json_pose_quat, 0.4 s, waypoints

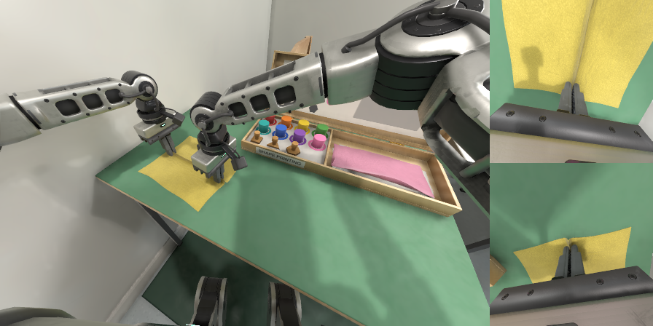R 403 101 15, 3 5 -100, -88 48 0, 3. L 502 279 15, -3 -4 -100, -88 48 0, 3. Base. Head 4 47. Camera 120 6 385, 68 5 -73, 7 -100 0
{"right": {"position": [0.403, 0.101, 0.015], "rotation": [0.026, -0.508, 0.861, 0.015], "gripper": 0.003}, "left": {"position": [0.502, 0.279, 0.015], "rotation": [0.024, 0.508, -0.861, 0.011], "gripper": 0.003}, "base": [0.000, 0.000, 0.000], "head": [0.070, 0.819]}

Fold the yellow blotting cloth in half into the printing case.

{"right": {"position": [0.403, 0.101, 0.052], "rotation": [0.021, -0.508, 0.861, 0.013], "gripper": 0.000}, "left": {"position": [0.502, 0.279, 0.053], "gripper": 0.000}}
